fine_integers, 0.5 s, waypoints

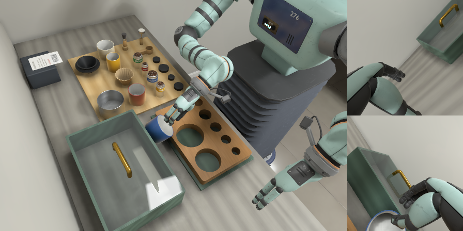R 527 52 909, 35 -7 -93, 92 19 33, 24, tips 13 21 105, 18 58 106, 4 58 105. L 480 382 1000, 0 0 -100, -100 0 0, 81, tips 13 10 103, 18 -89 104, 3 -89 105. Base. Camera 815 417 1529, -37 -49 -79, -85 53 8
52717,5150,90861,18032,21530,2460,2441,1297,2101,10481,1751,5804,10559,367,5799,10542,47950,38216,100008,22211,-22193,-26,8060,1272,1029,10332,1780,-8901,10427,342,-8950,10525,0,0,0

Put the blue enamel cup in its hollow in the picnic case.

54392,2615,90212,18981,16958,3921,2407,1295,2081,10482,1739,5778,10577,368,5804,10539,47957,38234,100004,22223,-22203,-23,8060,1270,1029,10332,1784,-8901,10427,342,-8950,10525,5,9,-1
